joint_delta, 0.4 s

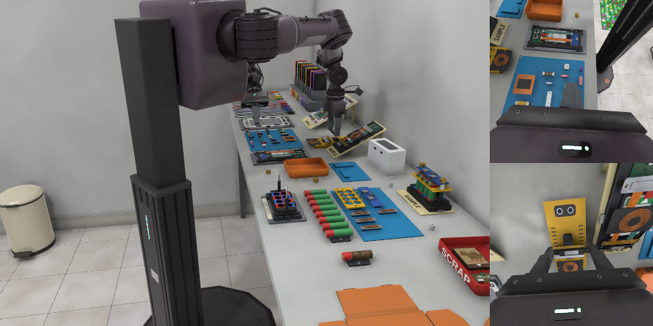R joints 91 -1 -124 48 -64 22 -3, 604 -50 911, 0 0 -100, -55 -83 0, 71. L joints 101 46 -135 90 -43 50 -166, 424 189 933, -38 -57 -73, -83 56 0, 0. Torso joints 802. Base. Camera -562 -950 1391, 58 72 -39, 77 -64 -3

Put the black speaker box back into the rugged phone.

R521591575756482376630490 B500500500
